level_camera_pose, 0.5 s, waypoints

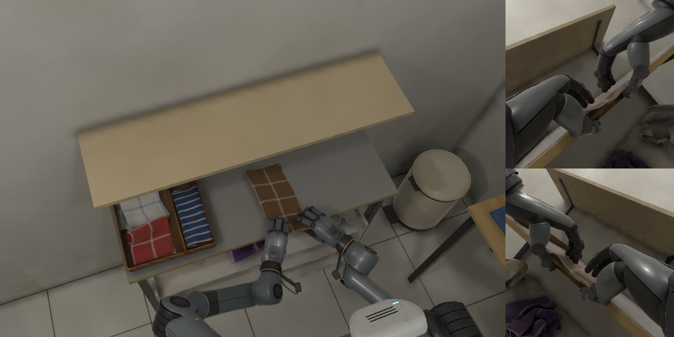R 203 1495 617, -54 68 49, -50 -73 46, 32, tips 17 24 123, 26 71 124, 6 73 124, -15 70 121. L 128 1499 597, 10 65 75, -10 76 -64, 38, tips 17 -20 124, 26 -74 125, 6 -75 124, -15 -72 121. Base. Camera 1501, 2 88 48, 100 -3 0
R551874404446568549450427546032t500500500i500500500m500500500r500500500 L532875399510565575490576436038t500500500i500500500m500500500r500500500 B500500500

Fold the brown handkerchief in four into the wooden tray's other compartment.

R551873404447570548449428547025t500504500i500495500m500496500r500495500 L532874399509568573490573433025t500492499i500505500m500504500r500506500
